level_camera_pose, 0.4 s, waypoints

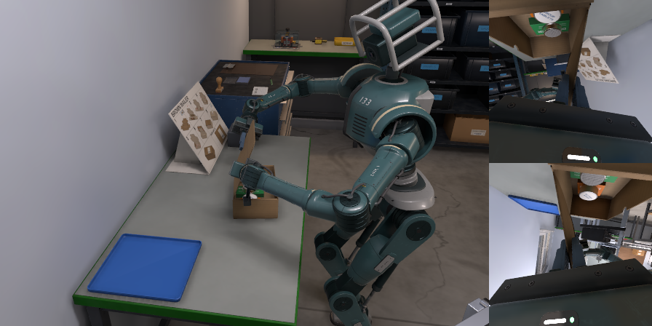R -10 686 1383, -14 39 -91, 93 36 1, 8. L -11 688 1216, -15 39 91, -93 -36 1, 8. Base. Camera 863, -1 48 88, 100 1 0
R497671596486539409593536501008 L497672554485539591407464501008 B500500500

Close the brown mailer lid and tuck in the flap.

R499672595483533407589546500005 L500673555482534592411454500005
